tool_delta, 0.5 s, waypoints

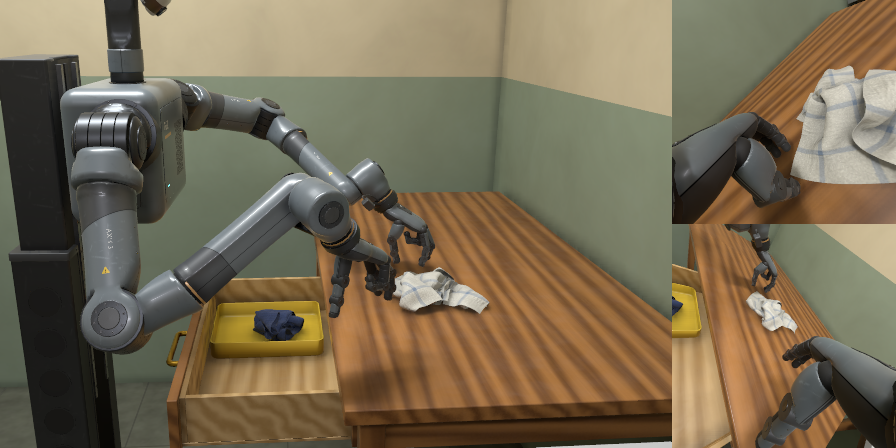R 45 458 1070, 1 100 1, 73 -2 68, 96, tips 17 -13 122, 29 106 123, 6 107 124, -13 41 67. L 180 533 1504, 1 100 1, -100 1 6, 43, tips 16 -17 123, 26 -76 126, 6 -77 126, -13 -41 66. Base. Camera 1376, 0 29 96, 100 -1 0

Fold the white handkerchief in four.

R500500500t500500500i500500500m500500500r500500500 L509499498500501556503t501502500i500498499m500498499r500500500 B500500500
